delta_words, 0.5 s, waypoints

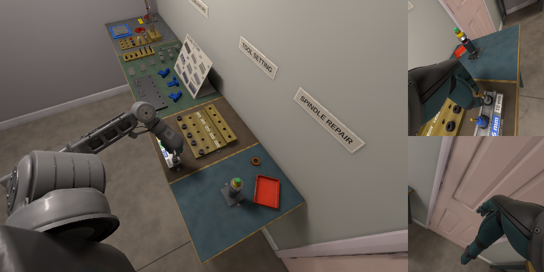R 345 298 -346, 0 100 0, 89 0 45, 96, tips 15 -12 123, 21 106 124, 4 106 125, -13 107 122. L -125 687 377, 0 100 0, -91 0 42, 10, tips 15 -27 125, 15 -60 126, 6 -44 69, -10 -41 61. Base. Head 63 56. Camera 783, 0 83 56, 100 0 0

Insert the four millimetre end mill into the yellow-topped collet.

R right 0 L right 31 up 23 away 82 ccw 6 close 2t500496499i500497499m500500504r500501504 B500500500 E498500
